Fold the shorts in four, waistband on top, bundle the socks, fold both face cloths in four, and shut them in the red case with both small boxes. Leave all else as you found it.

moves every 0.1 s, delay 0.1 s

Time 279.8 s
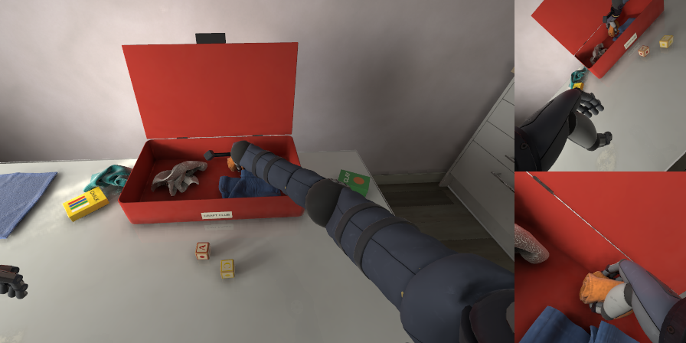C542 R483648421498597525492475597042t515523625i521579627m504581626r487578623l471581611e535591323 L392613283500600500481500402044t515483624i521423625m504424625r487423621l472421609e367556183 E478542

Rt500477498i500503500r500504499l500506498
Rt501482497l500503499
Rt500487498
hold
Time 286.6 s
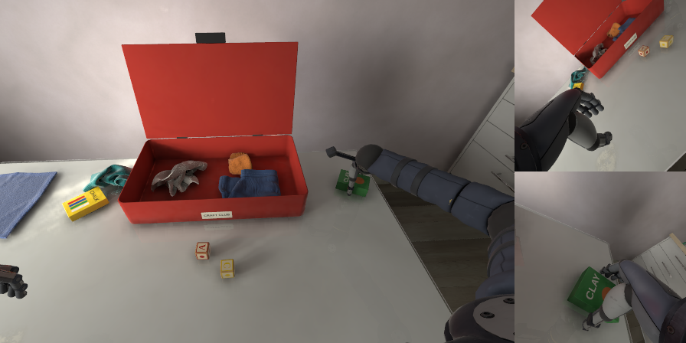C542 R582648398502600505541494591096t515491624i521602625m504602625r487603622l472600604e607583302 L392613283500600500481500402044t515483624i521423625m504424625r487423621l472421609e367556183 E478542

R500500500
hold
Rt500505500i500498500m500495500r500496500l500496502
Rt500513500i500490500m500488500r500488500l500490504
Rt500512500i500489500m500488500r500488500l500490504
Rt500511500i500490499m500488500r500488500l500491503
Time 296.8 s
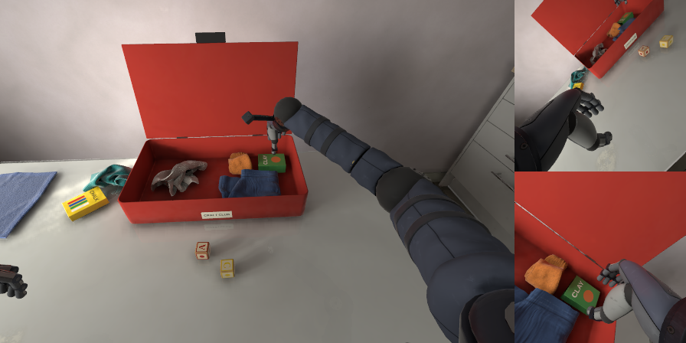C542 R513620413499599511491489599052t515513625i521579626m504581626r487582622l473583609e569585325 L392613283500600500481500402044t515483624i521423625m504424625r487423621l472421609e367556183 E478542

R505488459501492501500t500499500i500499500m500499500l500497500e538499486
R507490454500492500500t500504499i500496499m500498499
R507491450500491500500t500502500i500499500m500499500
R506494448500491500500t500504500i500498500m500498500
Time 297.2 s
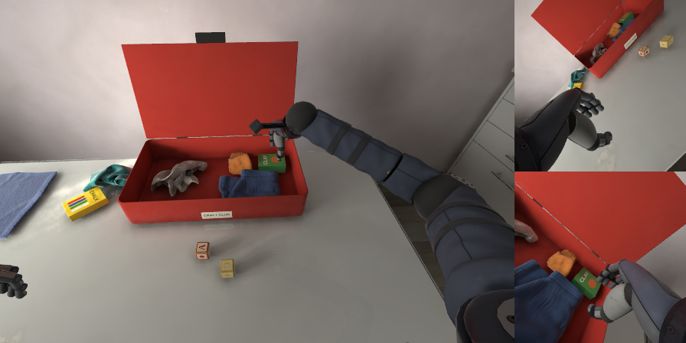C542 R515614395497599513480487597045t515517624i521576625m504578625r487578622l473579609e584584319 L392613283500600500481500402044t515483624i521423625m504424625r487423621l472421609e367556183 E478542

R504496447500491500500t500499500i500501500m500499500
R501498448500491501500
R499499450499490500500i500501500
R497500452498487500500
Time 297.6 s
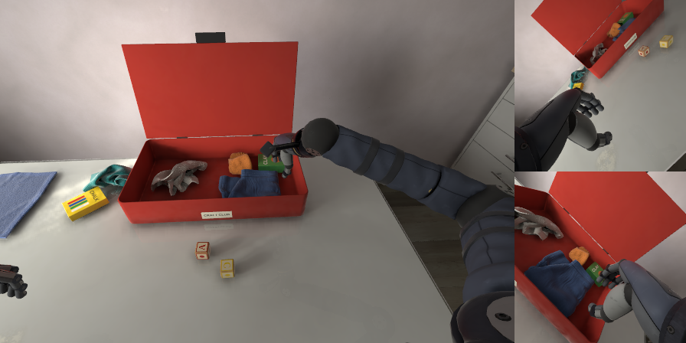C542 R517612373495599514468485593045t515517624i521577625m504576625r487578622l473579609e598583311 L392613283500600500481500402044t515483624i521423625m504424625r487423621l472421609e367556183 E478542

R496501454498484499500
R496501459498484499500
R496500464498486500500
R497500470498489500500e512489492
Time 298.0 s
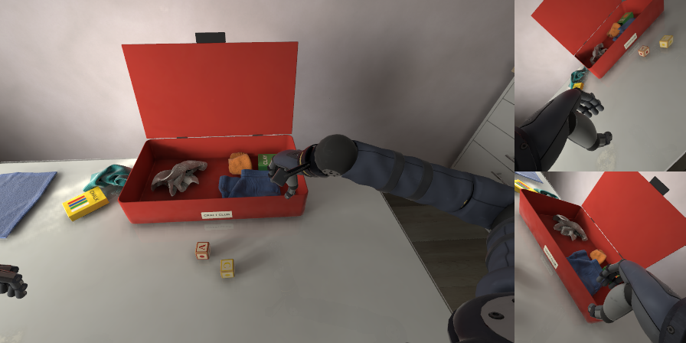C542 R515612356494599511450488586045t515516624i521577625m504577625r487578622l473579609e607580305 L392613283500600500481500402044t515483624i521423625m504424625r487423621l472421609e367556183 E478542

R498500475499491500500
R498500481499493500500
R498501486499495500500
hold
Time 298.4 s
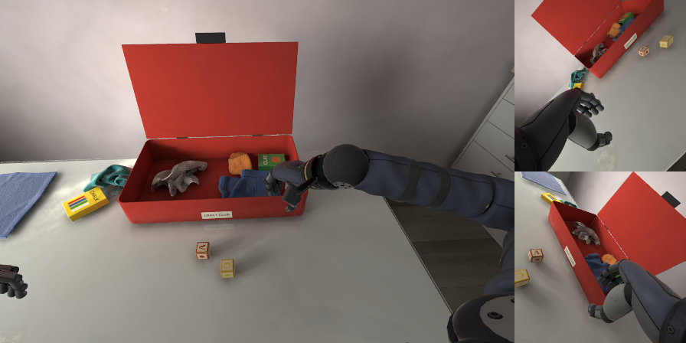C542 R514613345493599509438489578045t515516624i521577625m504577625r487578622l473579609e611576302 L392613283500600500481500402044t515483624i521423625m504424625r487423621l472421609e367556183 E478542

R500500498
hold
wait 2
B500500504
B499500511
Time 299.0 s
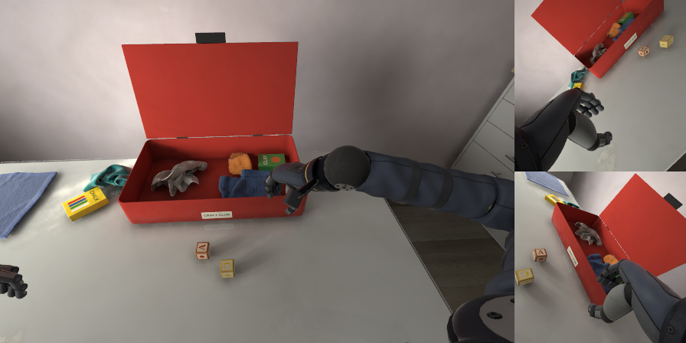C542 R514613344493599508437489577045t515516624i521577625m504577625r487578622l473579609e611576302 L392613283500600500481500402044t515483624i521423625m504424625r487423621l472421609e367556183 E478542

R500500500500499500500 B499500521
B498500529
R499500500 L499500499 B498500537
B497500544
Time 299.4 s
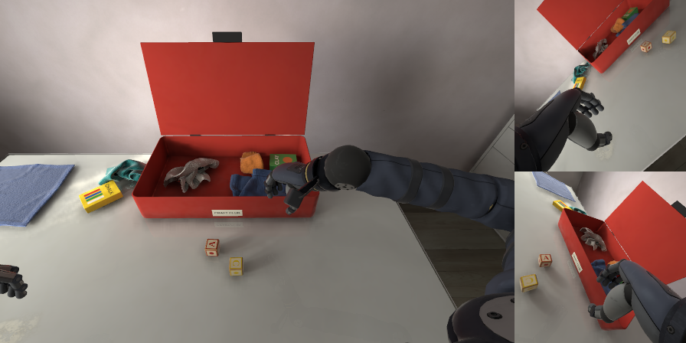C542 R514613344493599508437489577045t515516624i521577625m504577625r487578622l473579609e611576301 L392613283500600500481500402044t515483624i521423625m504424625r487423621l472421609e367556183 E478542

B497500551
L500500499 B496500557
R499499499 B496500564
B496500569
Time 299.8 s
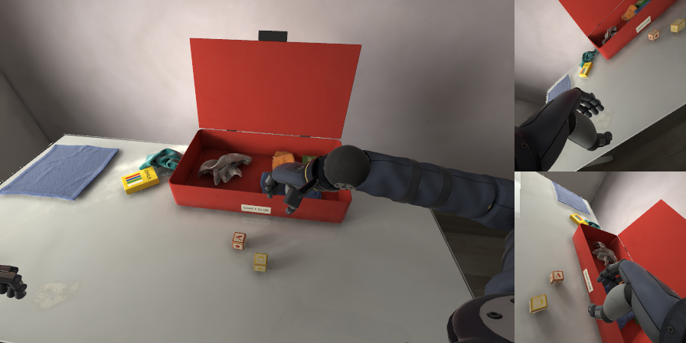C542 R514613344493599508437489577045t515516624i521577625m504577625r487578622l473579609e613576299 L392613283500600500481500402044t515483624i521423625m504424625r487423621l472421609e366556186 E478542

B495500574
L499500499 B495500577
R500500500 B495500581
B495500583
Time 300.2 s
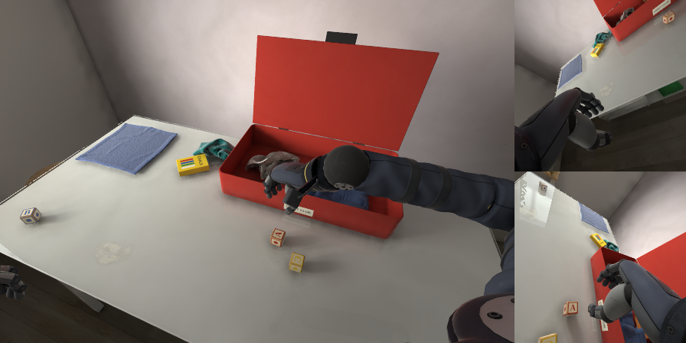C542 R513613344493599508437489577045t515516624i521577625m504577625r487578622l473579609e613576299 L391613283500600500481500402044t515483624i521423625m504424625r487423621l472421609e366556187 E478542

B494500584
B495500585
B495500586
B495500585
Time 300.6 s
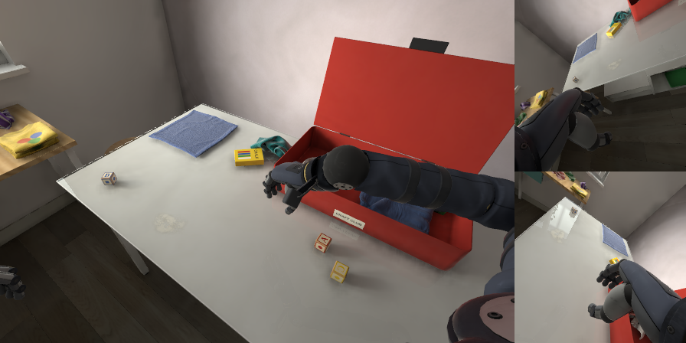C542 R513613344493599508437489577045t515516624i521577625m504577625r487578622l473579609e613576299 L391613283500600500481500402044t515483624i521423625m504424625r487423621l472421609e366556187 E478542

B494500582
B495500580
B495500576
B495500572
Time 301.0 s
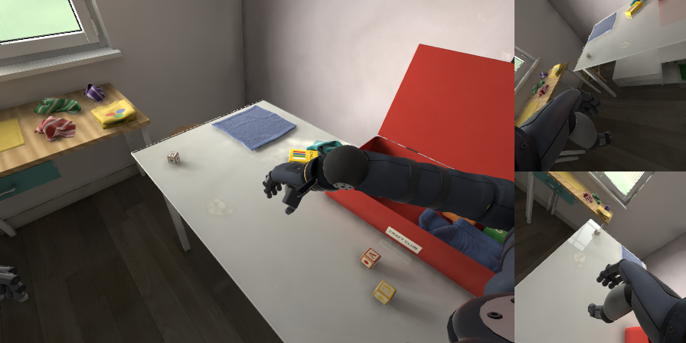C542 R513613344493599508437489577045t515516624i521577625m504577625r487578622l473579609e613576299 L391613283500600500481500402044t515483624i521423625m504424625r487423621l472421609e366556186 E478542

B495500567
B496500561
L501500500 B497500555
R501500500 L501500501 B497500547
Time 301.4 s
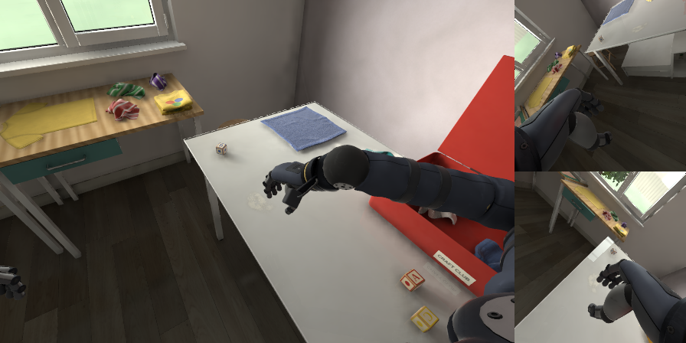C542 R513613344493599508437489577045t515516624i521577625m504577625r487578622l473579609e613576300 L391613283500600500481500402044t515483624i521423625m504424625r487423621l472421609e367556185 E478542

B497500540
B498500532
B498500525
R501500500 L500500501 B499500516
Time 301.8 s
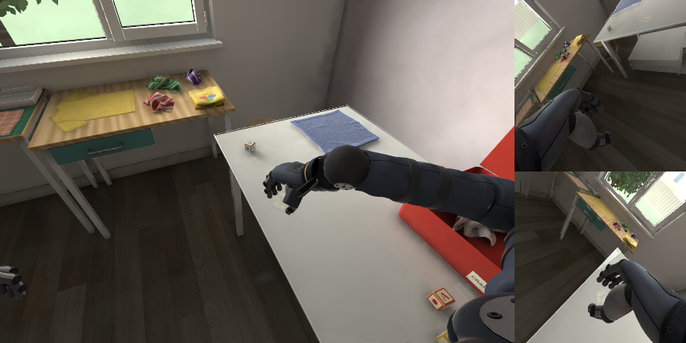C542 R514613344493599508437489577045t515516624i521577625m504577625r487578622l473579609e612576301 L392613283500600500481500402044t515483624i521423625m504424625r487423621l472421609e367556184 E478542

L501500502 B499500508
B502500502
B509500499
B518500499
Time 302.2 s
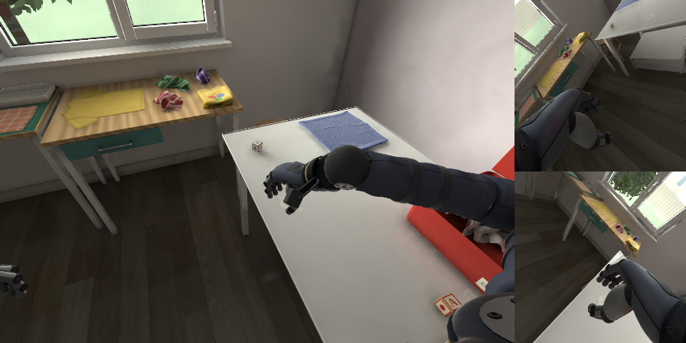C542 R514612344493599508437489577045t515516624i521577625m504577625r487578622l473579609e611576302 L392613284500600500481500402044t515483624i521423625m504424625r487423621l472421609e367556183 E478542

B526500498
B533500498
R500501501 B541500498
L500500500 B548500498
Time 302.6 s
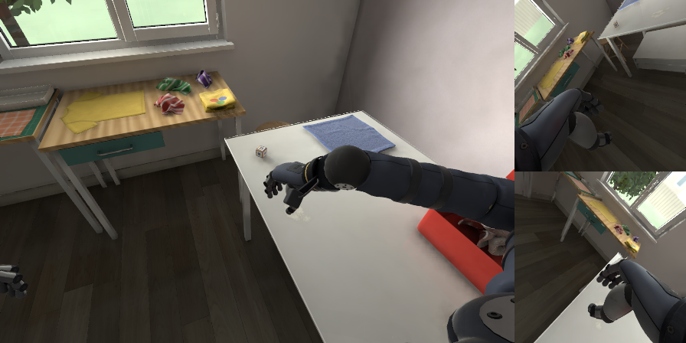C542 R514613344493599508437489577045t515516624i521577625m504577625r487578622l473579609e612576300 L392613283500600500481500402044t515483624i521423625m504424625r487423621l472421609e368556181 E478542

B554500498
B559500498
B564500499
B568500499
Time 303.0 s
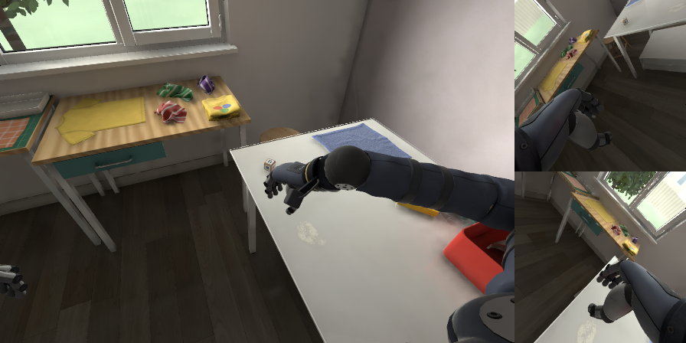C542 R514613344493599508437489577045t515516624i521577625m504577625r487578622l473579609e613576299 L392613283500600500481500402044t515483624i521423625m504424625r487423621l472421609e368556180 E478542

B570500499
B572500499
B573500500
B573500500
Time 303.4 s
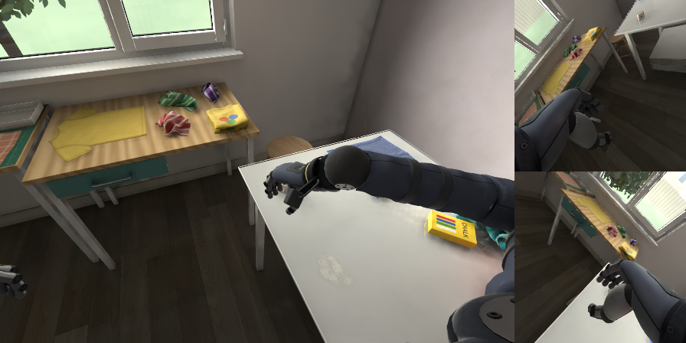C542 R514613343493599508437489577045t515516624i521577625m504577625r487578622l473579609e611576302 L392613283500600500481500402044t515483624i521423625m504424625r487423621l472421609e367556183 E478542

B571500500
B569500499
B566500499
B562500500
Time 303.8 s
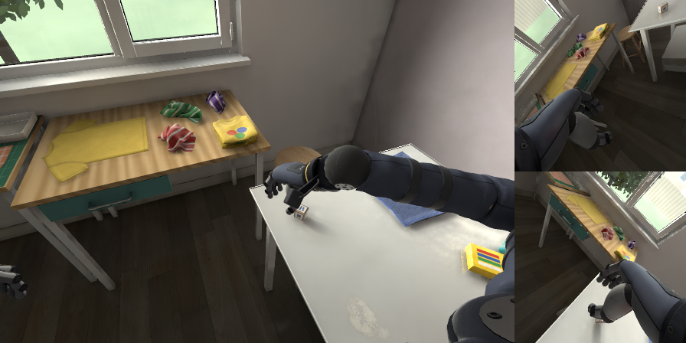C542 R514613343493599508437489577045t515516624i521577625m504577625r487578622l473579609e613576298 L392613283500600500481500402044t515483624i521423625m504424625r487423621l472421609e368556179 E478542

B556500500
B551500500
B545500499
B538500500
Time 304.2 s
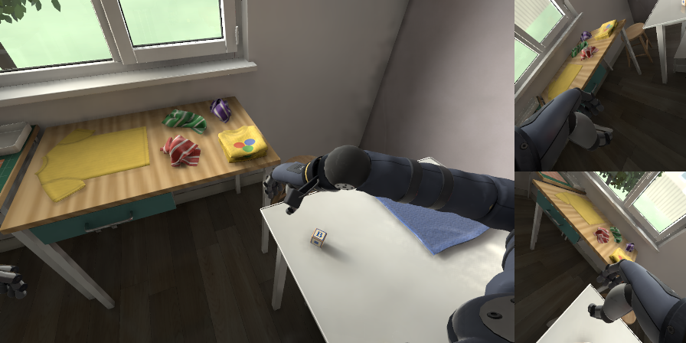C542 R514613343493599508437489577045t515516624i521577625m504577625r487578622l473579609e612576299 L392613283500600500481500402044t515483624i521423625m504424625r487423621l472421609e368556180 E478542

B530500500
B522500500
B513500500
B505500500
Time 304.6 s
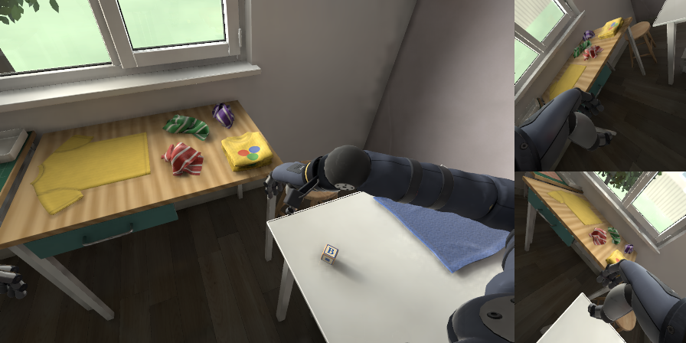C542 R514613343493599508437489577045t515516624i521577625m504577625r487578622l473579609e612576300 L392613283500600500481500402044t515483624i521423625m504424625r487423621l472421609e367556182 E478542

B501500498
B500500493
B501500486
B502500478
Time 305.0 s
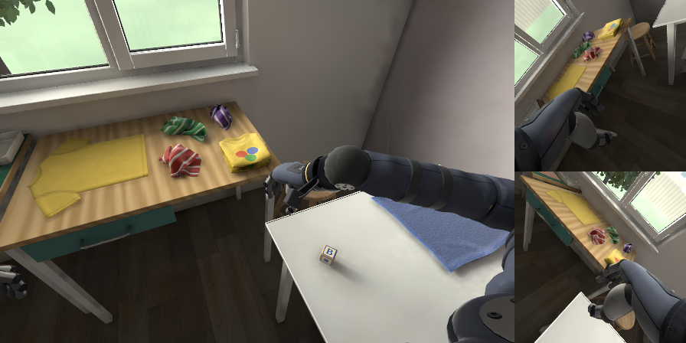C542 R514613344493599508437489577045t515516624i521577625m504577625r487578622l473579609e611576302 L392613283500600500481500402044t515483624i521423625m504424625r487423621l472421609e367556182 E478542

R501501501 B502500472
L501500501 B502500466
B503500460
B503500454
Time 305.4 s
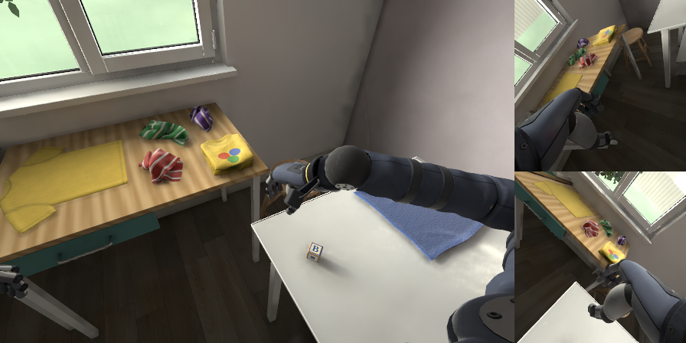C542 R514613344493599508437489577045t515516624i521577625m504577625r487578622l473579609e610576303 L392613283500600500481500402044t515483624i521423625m504424625r487423621l472421609e367556181 E478542

L500500501 B503500449
R501500500500501500500 B504499444
B504499439
B504499435
